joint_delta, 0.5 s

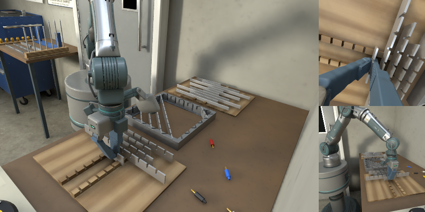R joints 30 39 92 0 49 -35, 544 -299 848, -1 0 -100, -8 100 0, 3. Torso joints 96. Base. Camera 954 -575 1273, -59 66 -47, 72 69 6

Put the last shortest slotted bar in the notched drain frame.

R499467496500538506497 B500500500
